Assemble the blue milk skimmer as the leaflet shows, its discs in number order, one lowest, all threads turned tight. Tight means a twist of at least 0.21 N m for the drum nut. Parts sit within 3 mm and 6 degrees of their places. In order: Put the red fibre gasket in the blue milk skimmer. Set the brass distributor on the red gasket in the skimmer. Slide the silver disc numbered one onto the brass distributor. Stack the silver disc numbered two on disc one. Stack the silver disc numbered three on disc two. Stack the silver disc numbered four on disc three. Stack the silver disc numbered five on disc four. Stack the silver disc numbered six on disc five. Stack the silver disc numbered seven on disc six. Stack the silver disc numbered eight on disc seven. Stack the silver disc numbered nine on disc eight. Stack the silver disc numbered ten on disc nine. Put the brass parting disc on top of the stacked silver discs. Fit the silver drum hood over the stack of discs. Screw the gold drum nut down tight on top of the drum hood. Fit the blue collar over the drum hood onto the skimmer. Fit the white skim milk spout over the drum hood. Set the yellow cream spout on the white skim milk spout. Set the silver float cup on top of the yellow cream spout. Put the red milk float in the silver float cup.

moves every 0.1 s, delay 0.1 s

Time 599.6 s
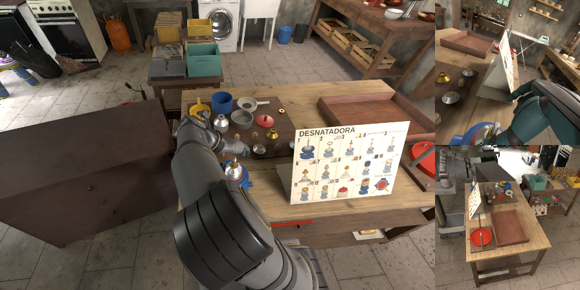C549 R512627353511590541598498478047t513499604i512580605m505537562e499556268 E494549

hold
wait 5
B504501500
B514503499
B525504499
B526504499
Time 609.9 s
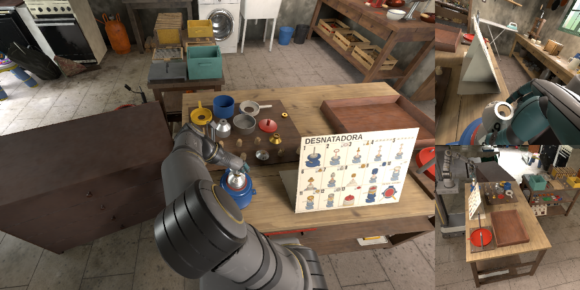C549 R514636344525590536584498446038t512505605i512573606m505537560e493561271 E494549

hold
hold
R501500501
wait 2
R501510500
R501519500
R501528500
R502531500
R502528500
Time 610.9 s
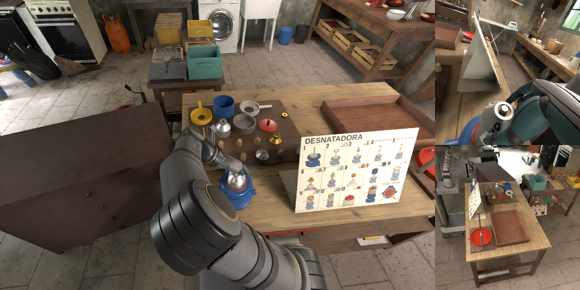C549 R514641344525590536584498446038t512505605i512573606m505537560e490563272 E494549

R501523500
R501514500
hold
hold
hold
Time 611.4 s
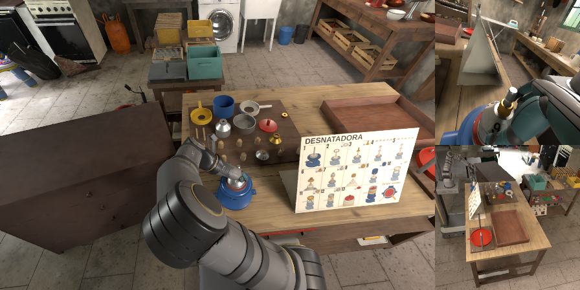C549 R515649344525590536584498446038t512504605i512573606m505537560e487567274 E494549

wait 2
Ri500498500
Rt500501500i500499500
Rt500499500i500501500
Rt500498500i500502500
Rt500498500i500502500
Rt500497500i500503500
